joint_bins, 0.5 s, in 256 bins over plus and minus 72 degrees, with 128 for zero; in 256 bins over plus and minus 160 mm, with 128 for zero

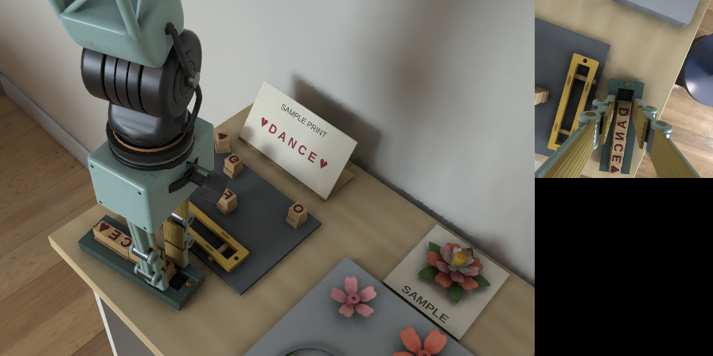R joints -24 38 125 1 17 102, 590 250 48, 0 0 -100, -98 -20 0, 32. Torso joints 159. Camera 343 -109 727, 51 41 -76, 68 -73 7

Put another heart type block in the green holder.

128 124 127 128 132 128 46 128
